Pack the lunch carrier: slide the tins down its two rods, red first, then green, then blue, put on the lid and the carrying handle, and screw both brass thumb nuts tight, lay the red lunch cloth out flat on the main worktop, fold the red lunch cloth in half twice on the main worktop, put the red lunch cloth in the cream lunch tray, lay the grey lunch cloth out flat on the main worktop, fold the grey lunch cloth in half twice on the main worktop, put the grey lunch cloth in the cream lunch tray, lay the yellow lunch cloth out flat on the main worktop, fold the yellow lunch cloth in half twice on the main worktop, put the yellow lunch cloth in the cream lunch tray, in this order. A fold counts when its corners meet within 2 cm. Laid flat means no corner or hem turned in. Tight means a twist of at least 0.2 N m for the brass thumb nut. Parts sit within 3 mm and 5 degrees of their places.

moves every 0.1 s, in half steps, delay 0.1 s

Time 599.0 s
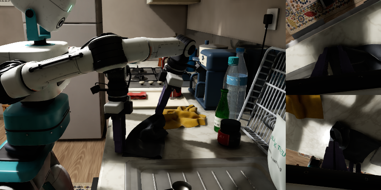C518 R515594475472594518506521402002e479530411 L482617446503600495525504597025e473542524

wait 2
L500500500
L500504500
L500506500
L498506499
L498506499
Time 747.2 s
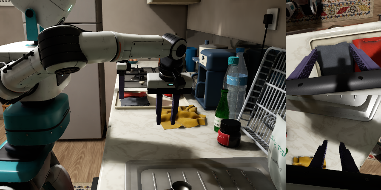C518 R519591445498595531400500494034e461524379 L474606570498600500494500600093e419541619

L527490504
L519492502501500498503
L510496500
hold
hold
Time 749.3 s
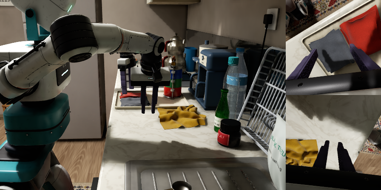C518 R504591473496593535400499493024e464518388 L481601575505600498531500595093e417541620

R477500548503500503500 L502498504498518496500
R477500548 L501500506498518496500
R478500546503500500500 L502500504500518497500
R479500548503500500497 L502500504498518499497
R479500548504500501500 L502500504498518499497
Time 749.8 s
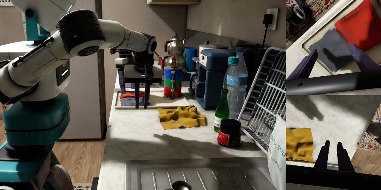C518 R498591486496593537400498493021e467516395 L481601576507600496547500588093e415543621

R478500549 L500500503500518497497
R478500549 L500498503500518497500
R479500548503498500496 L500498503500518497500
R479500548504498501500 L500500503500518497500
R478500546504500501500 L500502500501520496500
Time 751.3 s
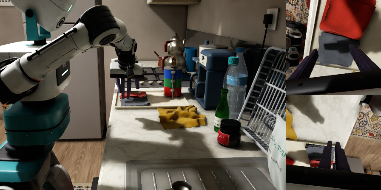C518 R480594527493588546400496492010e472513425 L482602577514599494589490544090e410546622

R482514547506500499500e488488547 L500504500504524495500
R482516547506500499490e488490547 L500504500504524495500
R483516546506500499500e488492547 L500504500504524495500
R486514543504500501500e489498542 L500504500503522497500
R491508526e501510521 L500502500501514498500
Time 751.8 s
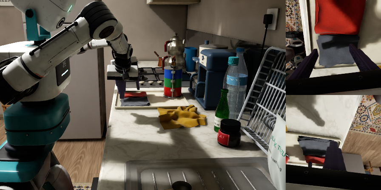C518 R475598540493586550400496492000e469510438 L482603577517598494597485521090e408548622

Re515520497
R501500498e523526485
Re523530485
R496506515e518534500 L499504502501506498500
R491512534503500500500 L499506502503514497500
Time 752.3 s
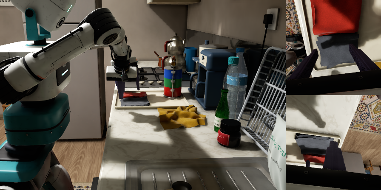C518 R474600543492586551400496492000e472516439 L482603577517598494598484515090e408548622

R489520542 L500510500503512497500
R489526542 L500514500501506498500
R490530541 L500520500
R490534541 L500524500
R492530535 L500524500
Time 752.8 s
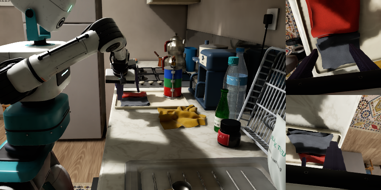C518 R471605554492585552400496492000e473522448 L482606578518598494598482507090e407549622

R495524525 L500518500
R500514513 L500510500
R499504504
hold
R500500500
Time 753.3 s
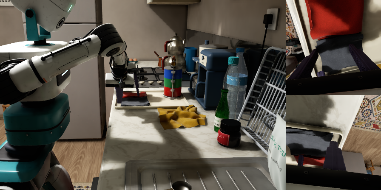C518 R470611560492585552400496492000e472525455 L482610578518598494598482507090e407550622

hold
hold
R500502500 L500502500
R500504500502498501500 L500504500
R500508500 L500508500
R503510500 L500510500500500503500
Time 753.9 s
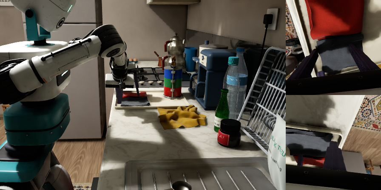C518 R470611560491585552401495491000e472526455 L482611578518598494598482507090e406550622

R502510501 L500510500
R502510501 L500510500
R501508498 L500508500
R501506498 L500506500
R500504500 L500504500
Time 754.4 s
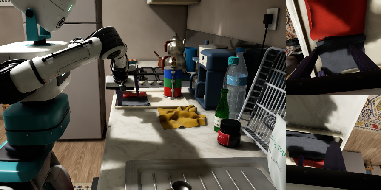C518 R470614560491585553401495491000e473528455 L482613578517598494598483507090e407550622

R500502500
hold
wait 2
R500502500
R500504500
R500504500
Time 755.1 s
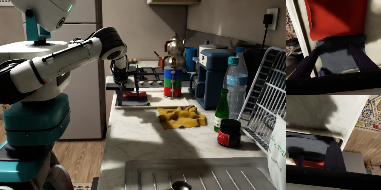C518 R471615560491585553401495491000e473528455 L482614578517598494598483507090e407550622

R500504500
hold
R500504500
hold
R500506500
R500506500500500500500
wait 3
L500502500
L500506500
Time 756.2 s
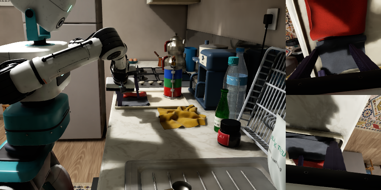C518 R471615560491584553401496491000e473528455 L482614578517598494598483507090e407550622

L500506500
L502506501
L502506501
L500508500
hold
L500506500
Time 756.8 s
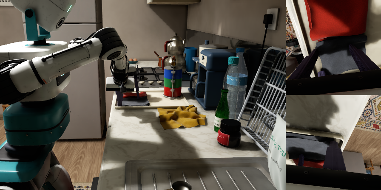C518 R471615560492584553400496491000e473528455 L482615577517598494598483507090e407550622

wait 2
L502506501
L500506503
L501506506
L501504506
L499504507
L501504508
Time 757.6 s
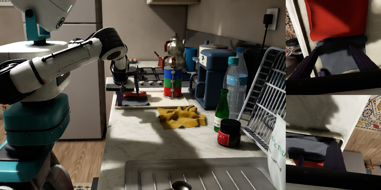C518 R471615560492584553401496491000e473528455 L482615578517598494598484507090e407550622

L501504508
L501506508
L501506508
L500504510
L500504510
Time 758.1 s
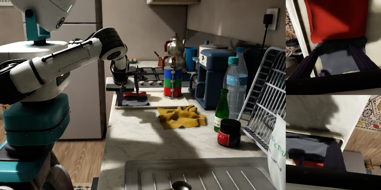C518 R471615560492584553401496491000e473528455 L482615580517598494598484507090e406551623

L501506508
hold
L501504506
hold
L502506504
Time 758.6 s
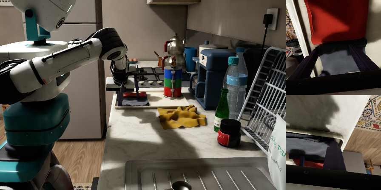C518 R471615560492584553401496491000e473528455 L481615581517598494598484508090e405551623

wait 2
R498508499
R498504499
R498498499
R498488499
R501478498 L500506503501502498500
R503474497
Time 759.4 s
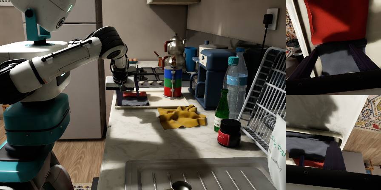C518 R470613559491584553401495491000e473528455 L482615581517598494598484507090e405551623

R502478491497500500500 L500504503
R503480487498500499510 L500500503
R504482483500500500508 L500494503
R503484477500502500509 L500488500
R504484473 L500484500500500500500
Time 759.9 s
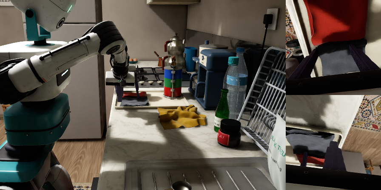C518 R471607556492585552400496491000e472523451 L481614581517598494598484507090e405551623

R506486474e495474478 L500484500
R507486475498500499500 L500484500500500503500
R506488477498500499510 L498486496501500506500
R508488478497500497500e493480487 L498486493501500506500
R509490479497500497506e488476493 L499486489499502507500
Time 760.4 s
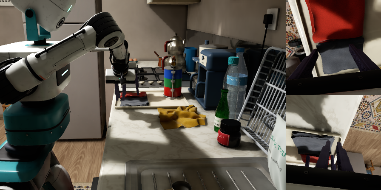C518 R473604549493585552400497492018e471517445 L481610581514599494599486507090e407550622

R508490481496502499500e489478494 L497486485499502507500
R509490482496502499506e491482492 L495486478500500510500
R512490482496500499500e491482492 L494486472500500510500
R512492482497500497507 L494486469500500510500
R512492482497500497500 L495486468499500507500
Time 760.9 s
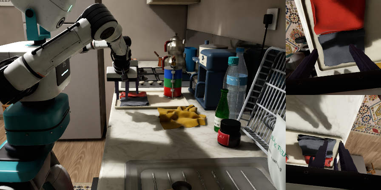C518 R476601544495587549400498493037e469512443 L480606575506600494600494506090e413546621

R510494485496500499503 L494488469499500507500
R509494489496502499500e492490501 L495490475499502507500
R507496495 L497494485
hold
hold
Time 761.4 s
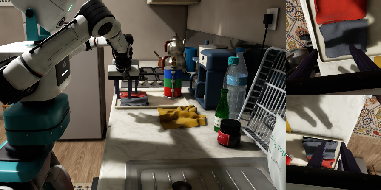C518 R478599541497589546400500494040e467509442 L479603568501600494600500505090e420543619

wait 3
R503502503503500500504
R509502508506498499512
R514504511507498501500
R517504514508500499520
R519506515510500500500
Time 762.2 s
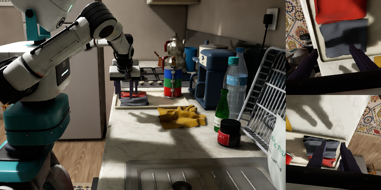C518 R480600542496587549400500493040e469511441 L479603569501600494600499505090e420543619

R517506517510498500510
R517508517510498500500
R516508518510500500508
R515508517510500500500
R513510516510500500508
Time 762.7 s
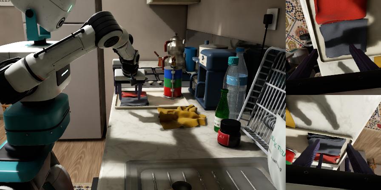C518 R484602547496582557400500492077e473517440 L479603569501600494600499505090e420543619

R515510517512500502500
R513510516510500500507
R512510517511500499500
R509510518508498499500
R510510519506498499500
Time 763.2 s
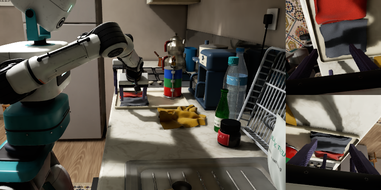C518 R488604551495576565400500492092e477525439 L479603569501600494600499505090e420543619

R509512520503500500504
R509512520
R508514519
R506516515
R504518514
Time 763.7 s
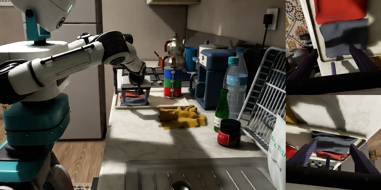C518 R490608557494574567400500491096e478531443 L479603569501600494600499505090e420543619

R504520508500500500500
R500520503
R500518500
R500514500
R500508500
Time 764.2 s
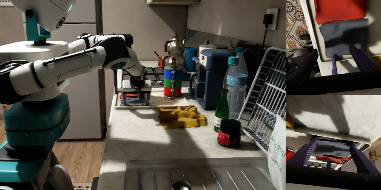C518 R491613558494574567400500491096e478535446 L479603569501600494600499505090e420543619

hold
hold
R500504500
R500508500
R500508500
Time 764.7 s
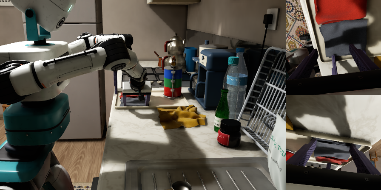C518 R491614558494574567400500491096e478535446 L479603569501600494600499505090e420543619

R500508500
R500510500
R500512500
hold
R500514500
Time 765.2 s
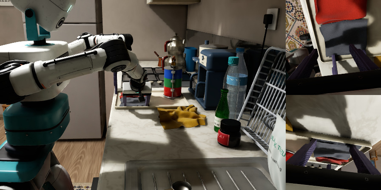C518 R491615559494574568400500491096e479536446 L479603568501600494600499505090e420543619

hold
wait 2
R500514500496500499500
R501514498494500498505
hold
R501516498
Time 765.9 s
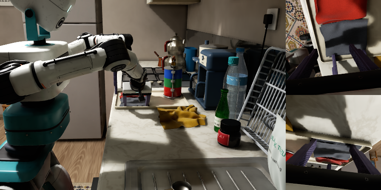C518 R491615559494574567400500492096e479536446 L479603568501600494600499505090e420543619

hold
hold
hold
R498514499497500497504
hold
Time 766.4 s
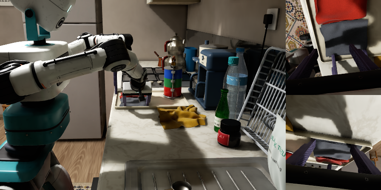C518 R492615559494574567400500492104e479536446 L479603568501600494600499505090e420543619

R498516499497500497504
hold
R498516499
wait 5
R498508499
R498500499497498497500
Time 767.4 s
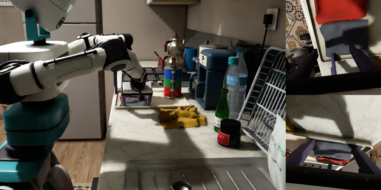C518 R492615559495574567400500492107e478536446 L479603568501600494600499505090e420543619

R498488499
R498478496498498499497
R499474494496500499500
R501476493491502498495
R498478490491502498500
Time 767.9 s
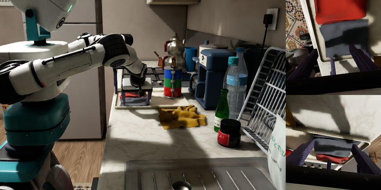C518 R491610558495576564400500491108e478532446 L479603568501600494600499505090e420543619

R496480486491500498500
R495480483490500500497
R492480481490500500494
R491482480490500500500
R490484474490502500497
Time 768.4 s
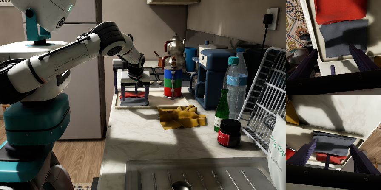C518 R490605553496582557400501492097e474524447 L479603569501600494600499505090e420543619

R490486471490502500500
R490488468490500500500
R488488467490500500500
R486490466490500500496
R488494470492500501500
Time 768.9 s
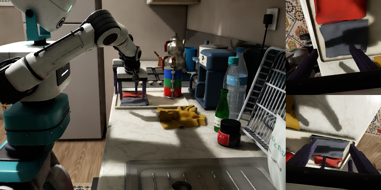C518 R487601545498587549400501493090e471516444 L479603569501600494600499505090e420543619

R492498478494502501500
R494500488
R497500497497500500500
R500500500
hold
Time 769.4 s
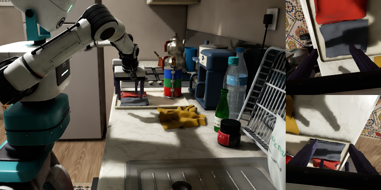C518 R485600541498589546400501494090e469512442 L479603569501600494600499505090e420543619

hold
L497500500497496500500
L493502502493490499500
L488502506488484496500
L485502506485482496500
L485500506484480497500
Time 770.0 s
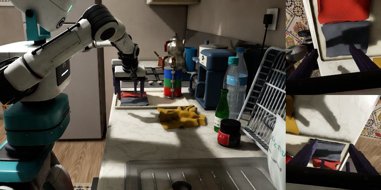C518 R485600541498589546400501494090e469512442 L477603569503599489599499512090e415545621

L485500506484480497500
L484502507485480496500
L484502507485480496500
L485502506485480496500
L485502506484482497500
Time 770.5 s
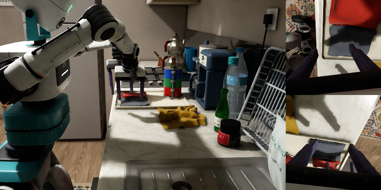C518 R485600541498589546400501494090e469512442 L473603571510596475595498531090e401552623

L483502505484482497500
L485502506485480496500
L485500506485480496500
L485500506484480497500e452534489
L484502507484480497500e449536487
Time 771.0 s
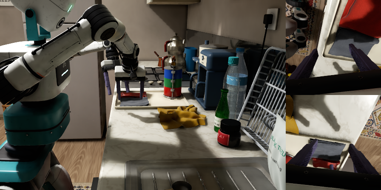C518 R485600541498589546400501494090e469512442 L469604572519591464587500549090e387559622

L484502507485480496500
L485502506485480496500
L485500506484482495500
L484502507484482497500
L485502506484480497500
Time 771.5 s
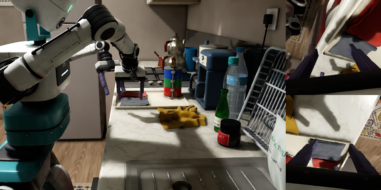C518 R485600541498589546400501494090e469512442 L465604574530584456577506564090e373568617

L485502506485480496500
L485502506485480496500
L485500506484480497500e460532467
L485500506484482497500
L488502506487486497500
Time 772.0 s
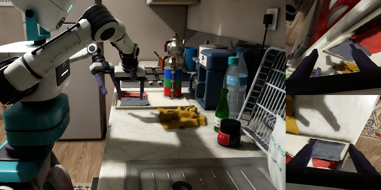C518 R485600541498589546400501494090e469512442 L460605576542576451563514576090e360576609

L490502502491490498500
L494500501496494499500
hold
hold
hold
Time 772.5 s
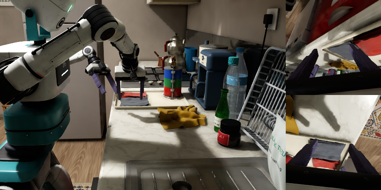C518 R485600541498589546400501494090e469512442 L458605577548572449557518580090e355579604

hold
R506496489500500500497 L507496498504504501497
R513492477497500500500 L517490495509508502493
R525490463496500499500 L526482490513512503500
R529488454494500501500 L533478488515516504492
R529486451493500499492 L535476485516518505500
